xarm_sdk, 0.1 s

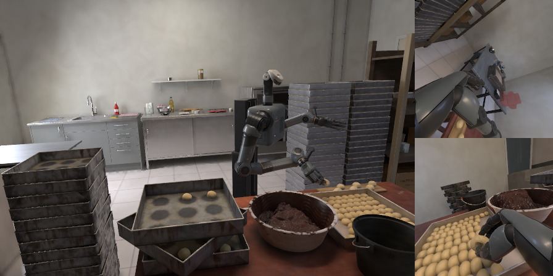R 438 -161 143, 77 3 -64, 10 -99 8, 20, tips 17 26 124, 25 63 125, 6 63 125, -13 41 65. L 435 352 386, 87 -50 2, -47 -80 37, 96, tips 17 13 122, 29 -106 123, 6 -107 125, -18 -107 121. Base. Camera 658 -1586 722, -56 80 -23, 83 56 -4
right.set_servo_cartesian([438.5, -161.4, 143.1, 172.6, -49.6, 11.6])
right.set_gripper_position(180)
right.move_thumb(16.8, 26.3, 123.8)
right.move_index(25.0, 63.3, 125.0)
right.move_middle(5.6, 63.1, 125.2)
right.move_ring(-13.2, 40.7, 65.2)
left.set_servo_cartesian([435.3, 352.5, 386.2, 86.9, -68.5, 62.9])
left.set_gripper_position(850)
left.move_thumb(16.8, 12.7, 121.9)
left.move_index(29.1, -106.0, 123.5)
left.move_middle(5.6, -106.9, 124.6)
left.move_ring(-18.0, -107.0, 121.0)
base.move(0.0, 0.0, 0.0)

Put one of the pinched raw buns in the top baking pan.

right.set_servo_cartesian([437.4, -213.6, 161.5, 171.7, -51.0, 5.3])
right.set_gripper_position(46)
right.move_thumb(16.4, 28.6, 124.0)
right.move_index(25.1, 62.4, 124.4)
right.move_middle(5.6, 61.7, 124.8)
right.move_ring(-13.2, 40.7, 65.3)
left.set_servo_cartesian([435.3, 352.4, 386.0, 87.0, -68.5, 62.8])
base.move(0.1, 0.0, 0.0)
